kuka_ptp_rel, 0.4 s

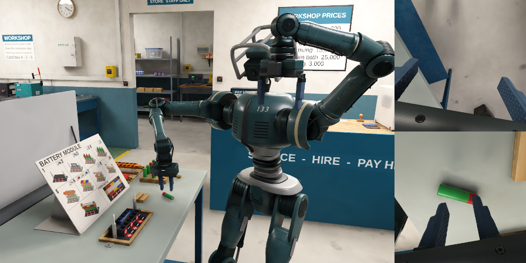R joints 92 60 -117 119 -97 78 24, 334 -280 54, -17 -12 -98, 58 -81 0, 33. L joints -8 138 44 99 -37 104 -141, 330 255 494, 0 0 -100, 0 100 0, 110. Torso joints 456. Base. Camera 1078 711 610, -67 -71 -23, -73 68 1

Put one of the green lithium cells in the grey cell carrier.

R: PTP_REL {A1 -1.09, A2 2.59, A3 1.20, A4 -9.37, A5 16.02, A6 0.04, A7 24.37}
L: PTP_REL {A1 0.03, A2 0.13, A3 0.07, A4 -0.24, A5 0.10, A6 0.18, A7 -0.05}
SET_torso({t1 -1.3})
